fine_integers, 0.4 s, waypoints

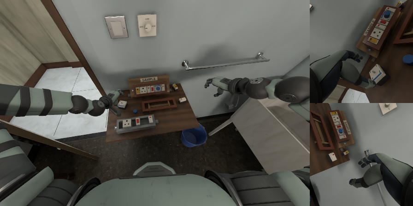R 475 -313 1041, 31 -8 -95, 85 48 23, 49, tips 13 9 105, 20 69 105, 5 70 105, -9 33 55. L 523 191 930, 33 -3 -94, -91 25 -33, 72, tips 12 3 104, 20 -81 105, 5 -81 105, -9 -34 55. Base. Head -3 54. Camera 127 -3 1432, 59 -3 -81, -5 -100 0
47511,-31275,104141,14550,24223,1283,4853,1268,854,10481,1996,6929,10545,492,7005,10547,-858,3350,5538,52312,19148,92985,-17556,22753,-3332,7161,1211,306,10421,1965,-8132,10539,496,-8098,10527,-859,-3384,5503,0,0,0,-534,9405

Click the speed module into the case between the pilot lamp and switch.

47480,-31375,104108,14557,24224,1291,4858,1279,863,10483,2026,7020,10492,488,7011,10543,-860,3340,5563,52641,19223,92985,-17400,22763,-3346,7194,1203,265,10403,1944,-8167,10541,475,-8175,10519,-857,-3342,5464,6,7,1,-538,9401
